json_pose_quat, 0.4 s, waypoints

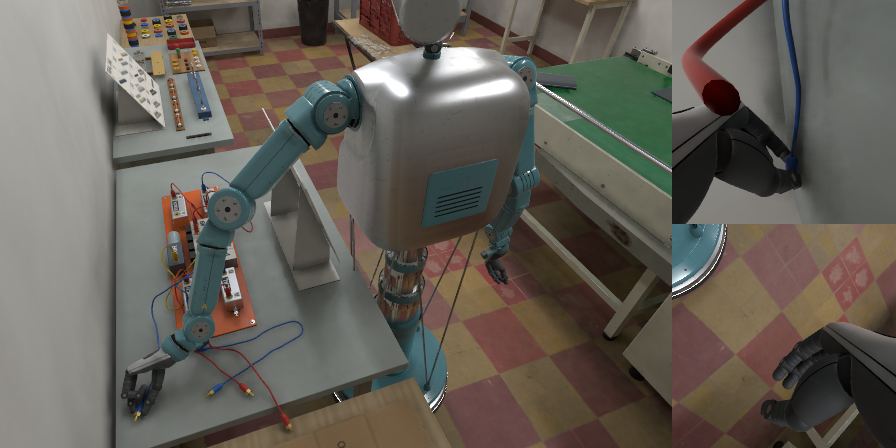R -22 -416 569, -68 -22 -70, 73 -11 -67, 25, tips 15 27 124, 21 67 125, 4 67 126. L -199 775 811, -68 37 -63, -39 -91 -11, 2, tips 11 -34 125, 15 -60 126, 7 -44 74. Base. Camera -797 554 1795, 69 -28 -67, -36 -93 2
{"right": {"position": [-0.022, -0.416, 0.569], "rotation": [0.172, -0.659, -0.645, 0.347], "gripper": 0.025, "thumb": [0.015, 0.027, 0.124], "index": [0.021, 0.067, 0.125], "middle": [0.004, 0.067, 0.126]}, "left": {"position": [-0.199, 0.775, 0.811], "rotation": [0.135, -0.888, 0.159, 0.409], "gripper": 0.002, "thumb": [0.011, -0.034, 0.125], "index": [0.015, -0.060, 0.126], "middle": [0.007, -0.044, 0.074]}, "base": [0.000, 0.000, 0.000]}

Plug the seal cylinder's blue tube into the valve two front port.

{"right": {"position": [-0.022, -0.415, 0.569], "middle": [0.004, 0.067, 0.125]}, "left": {"position": [-0.199, 0.775, 0.821], "rotation": [0.135, -0.889, 0.159, 0.408], "gripper": 0.000, "thumb": [0.016, -0.051, 0.119], "index": [0.018, -0.047, 0.121], "middle": [0.007, -0.044, 0.071]}}
